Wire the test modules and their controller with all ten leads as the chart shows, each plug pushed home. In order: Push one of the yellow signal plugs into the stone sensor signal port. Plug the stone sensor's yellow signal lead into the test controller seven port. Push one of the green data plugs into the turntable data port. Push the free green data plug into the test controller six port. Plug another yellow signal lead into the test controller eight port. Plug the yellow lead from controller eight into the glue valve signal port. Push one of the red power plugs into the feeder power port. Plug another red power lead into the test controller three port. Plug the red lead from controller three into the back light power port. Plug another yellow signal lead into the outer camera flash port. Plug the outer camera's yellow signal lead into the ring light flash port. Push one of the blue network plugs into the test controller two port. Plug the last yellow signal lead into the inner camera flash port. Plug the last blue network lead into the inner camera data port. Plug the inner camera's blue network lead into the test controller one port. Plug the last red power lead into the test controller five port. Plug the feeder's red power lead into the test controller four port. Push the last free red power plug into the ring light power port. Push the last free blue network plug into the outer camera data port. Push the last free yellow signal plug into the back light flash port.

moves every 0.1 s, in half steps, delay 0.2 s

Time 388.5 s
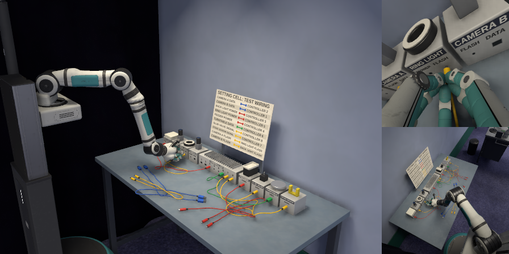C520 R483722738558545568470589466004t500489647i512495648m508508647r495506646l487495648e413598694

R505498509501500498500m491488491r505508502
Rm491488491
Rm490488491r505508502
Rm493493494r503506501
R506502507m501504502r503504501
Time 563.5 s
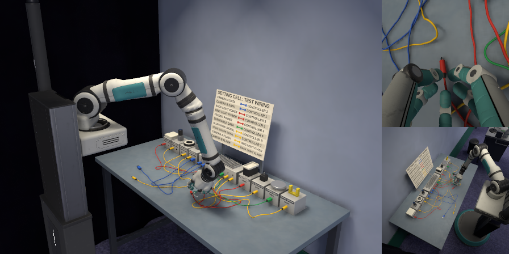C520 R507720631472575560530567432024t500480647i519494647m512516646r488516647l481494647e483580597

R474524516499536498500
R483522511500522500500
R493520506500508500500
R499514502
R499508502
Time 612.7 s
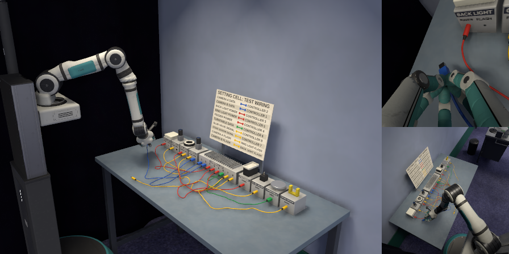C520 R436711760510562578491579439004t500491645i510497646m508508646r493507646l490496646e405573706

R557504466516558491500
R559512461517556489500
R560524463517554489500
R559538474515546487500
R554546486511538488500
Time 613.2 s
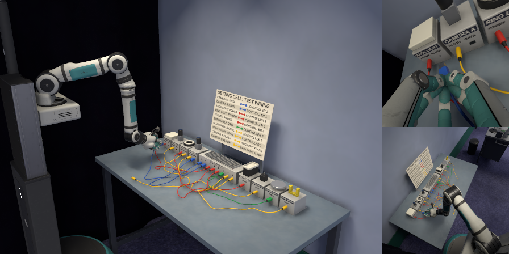C520 R452712753553547570471588462004t500491645i510497646m508508646r493507646l490496646e407580707

R543542496510526493500
R528530502507514496500
R511514503504506499500
R502504501
hold
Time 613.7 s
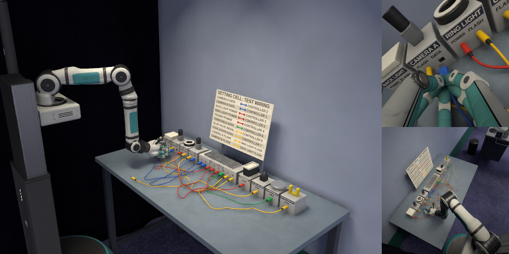C520 R464722751572538559469593478004t500491645i510497646m508508646r493507646l490496646e409596711

hold
R503498503498502499500
R508498506
R509498510498500499500
R509498510498500499500
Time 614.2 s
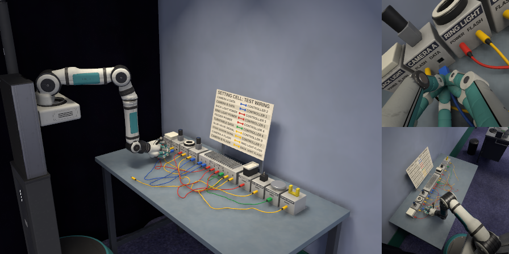C520 R465722752572538558469593478004t500491645i510497646m508508646r493507646l490496646e408597712

R509498508
R508498506
R507498504
R506498505
R503498503
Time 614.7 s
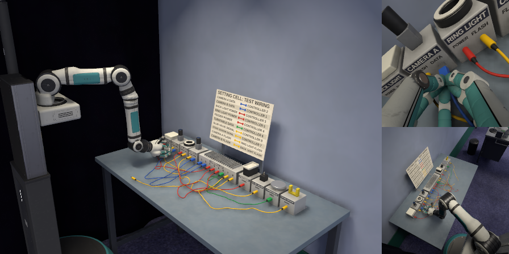C520 R467722754573538557470592477004t500491645i510497646m508508646r493507646l490496646e408598714

R503498503
hold
hold
R506496505
R509496508
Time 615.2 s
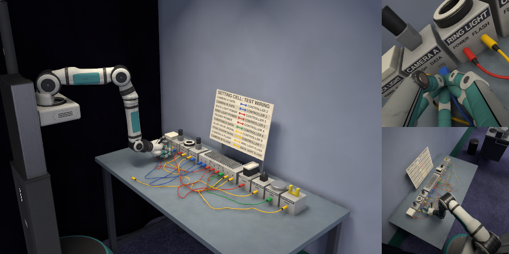C520 R468723754573538557470592477004t500491645i509497646m508508646r493507646l490496646e408598714

R511494509
R511494509
R514494511
R516494512
R519492513
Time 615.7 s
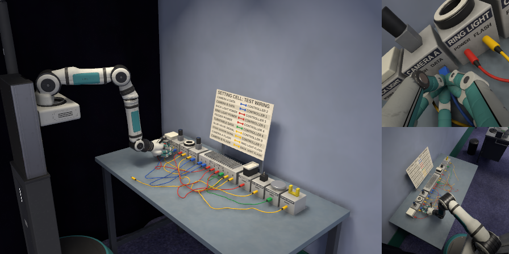C520 R469722755572539557469592476004t500491645i509497646m508508646r493507646l490496646e408598715

R522492516
R517494516
R520492517
R520490517
hold
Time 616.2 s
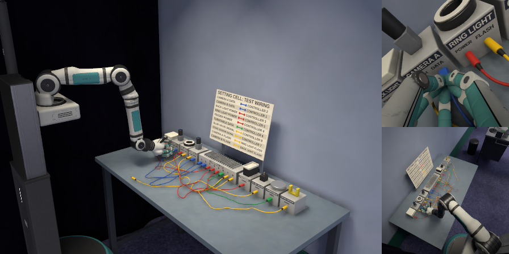C520 R470722756572540557468592476004t500491645i510497646m508508646r493508646l490496646e407598715

R511494507l513504492
R505496503r509489492
R500498500
R497498497
hold
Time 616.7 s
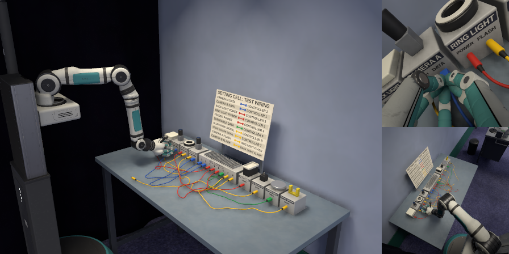C520 R471722757572539557469592476005t500491645i510497646m509508646r493508646l490497646e407598716

R498498499
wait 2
R500498500t500505497i488504493m491492493r508491493l510504494
R501498502t500498499i498501497m496499497r503499497l502501497
R502498501t500489501i508497500m502507500r496507500l492498500
Rt500487502i511497501m504510501r494510501l489497501
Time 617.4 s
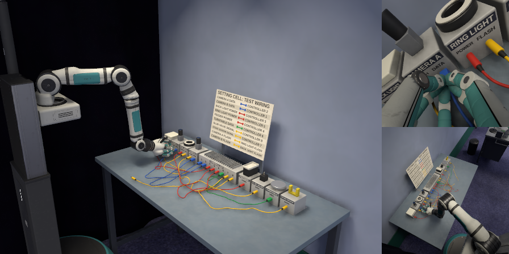C520 R471722756573538557470592477005t500491645i510497646m509508646r493508646l490497646e408598715

Rt500490502i510497501m505510501r494511501
R498500501m504508501r495509501
R498498501m502503501r497507501
R500498500i501500500m500500501r498505501
Rm499499500
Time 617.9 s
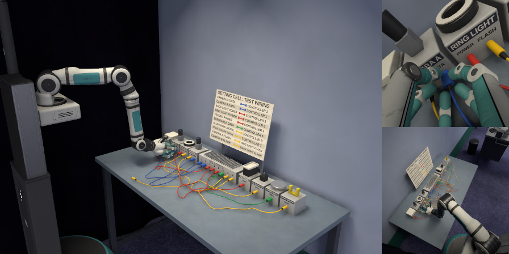C520 R471722757573538557470592477029t500478647i521493647m514519646r486518646l479493647e408598715

hold
R498492499
R498486499r500501501
R494476495
R489464491t500502500i498501500m499498500r500499500l502501500
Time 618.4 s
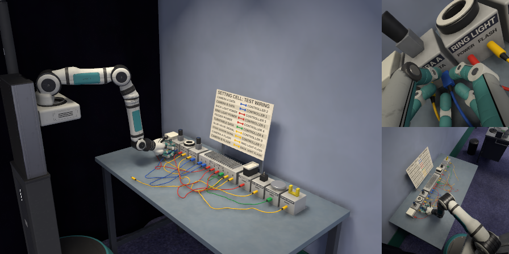C520 R471721757573538557470592477031t500478647i521493647m513519647r485521647l479493647e407598716

R478452482t500504500i496501500m498496500r502495500l504501500
R469444472500498500500m498497500r503494499
R470446457497482503500
R475456443493466506500
R476470426492458509500r501498500
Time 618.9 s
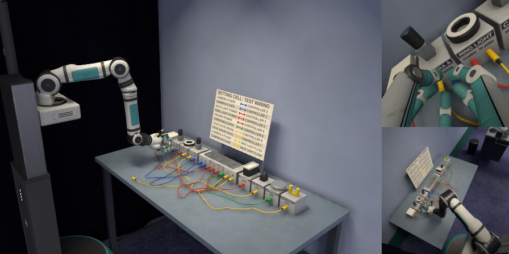C520 R466710753571539558470592476023t500481647i518494647m511516647r487517647l482494647e407587713

R474480414490454509500r501499500
R474488407490452507500
R473492404490452507500
R473498402487452506500
R475500401487452506500
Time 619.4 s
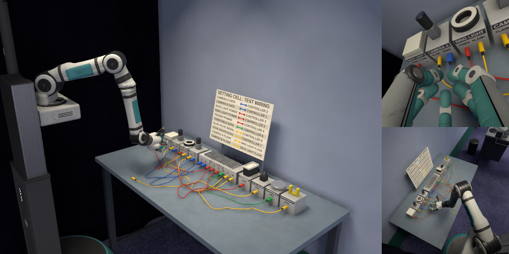C520 R458704733542548577477588457021t500482647i517494647m511515647r489515647l483494647e407576688

R473502402487452504500
R472504400486452502500
R472506400486452502500
R473508402485452500500
R473510402485452500500
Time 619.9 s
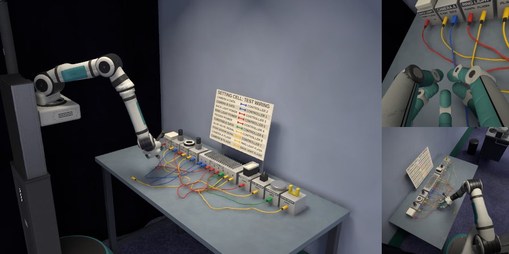C520 R450705707506558581497581442021t500482647i517494647m511515647r489515647l483494647e405576669

R471512402485452498500
R471514404484450496500
R470516407484448494500
R469518411486448494500
R469522417486446494500
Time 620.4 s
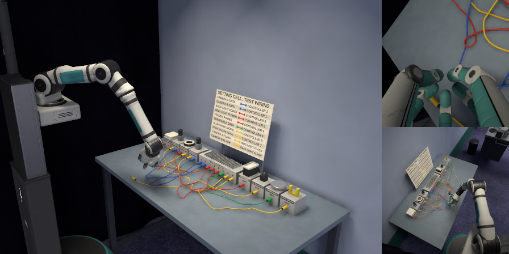C520 R442709681474568568525573437021t500482647i517494647m511515647r489515647l483494647e403582660

R475522439488454493500
R483520465490466495500
R490512486494480495500
hold
hold
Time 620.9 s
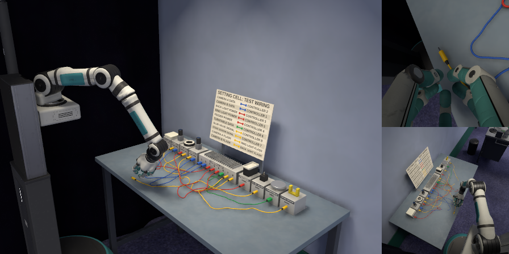C520 R435714664455576547552565445021t500482647i517494647m511515647r489515647l483494647e404587658

R484520522
R466542541t500498500i502500500m501501500r499501500l498499500
R459552552498502501500
R462548547
R474538531500502500500
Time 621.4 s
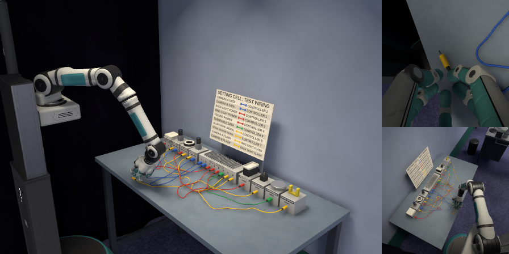C520 R431721670455576546553565445022t500481647i518494647m511516647r489516647l482494647e405588660

R487526512
R496514501
R496508501
Rm501505502r500505502
Rt500503500i498500500m499504502r501504502l502501500
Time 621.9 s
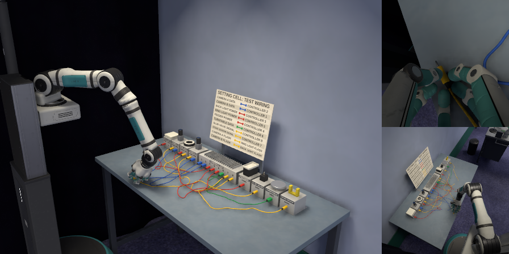C520 R427728675456577546553564444020t500480647i519494647m512512645r489512645l481493647e406592662

Rt500506500i495501500m497501502r503501502l505502500
Ri495501500l505502500
R494504502t500506500i494502500m498500502r503500502l506502500
Rt500505500i494502500m498500502r503500502l506502500
Rt500502498i497501498m499501500r501501500l503501498
Rt500506497i491503495m495497497r505497497l509503495
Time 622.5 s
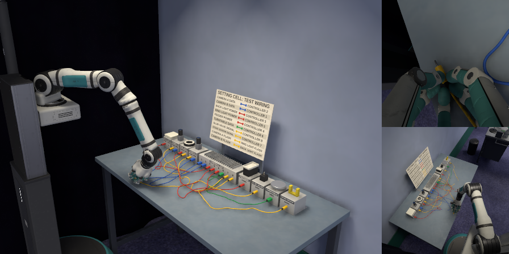C520 R427728675456577546553564444010t500486647i515495647m509509645r491509645l485495647e406592662

Rt500507496i490504494m494495496r506495496l510504494
Rt500506498
Ri492503496l508503496
Rt500498501i499501500m500504502r500504502l500501500
Rt500501500i497501499m498501500r502501500l503501499
